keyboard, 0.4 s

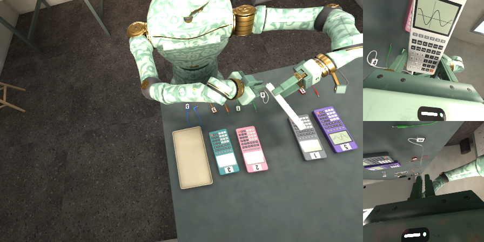R 208 562 347, 80 49 35, -40 1 91, 9. L 253 542 294, -78 52 -34, -48 -85 -22, 75. Camera 1481, -13 92 37, 99 14 0

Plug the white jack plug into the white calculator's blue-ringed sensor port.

R> d10 f2 w16 L> x16
